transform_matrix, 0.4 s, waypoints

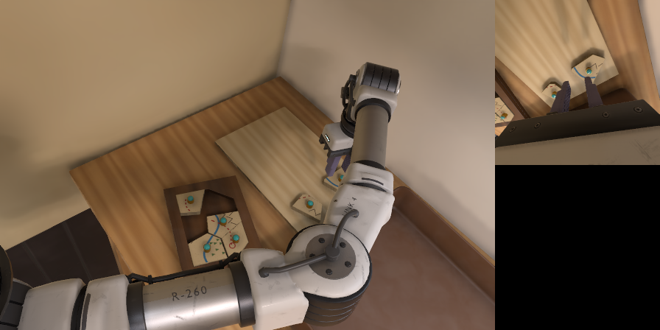R 872 -28 878, 0 1 -100, 91 -42 0, 28. Base. Camera 323 -242 1530, 48 40 -78, 73 -68 10
matrix: 0.417 0.909 -0.001 0.872 0.909 -0.417 0.006 -0.028 0.005 -0.004 -1.000 0.878; gripper: 0.028
base: 0.000 0.000 0.000

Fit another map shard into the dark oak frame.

matrix: 0.393 0.919 0.007 0.900 0.919 -0.393 0.007 -0.037 0.009 0.004 -1.000 0.863
